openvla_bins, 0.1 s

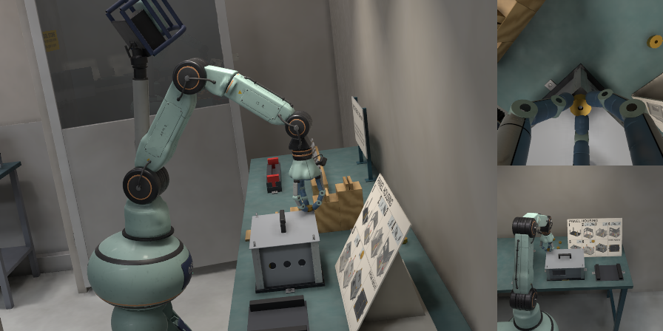R 181 121 1993, 13 96 25, 25 21 -95, 19, tips 0 -17 147, 16 7 147, -14 11 146. Base. Camera 1636, -13 -96 -24

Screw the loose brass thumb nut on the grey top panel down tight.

128 128 128 130 140 131 7 128 128 128 128 128 128 127 127 128 128 128 128
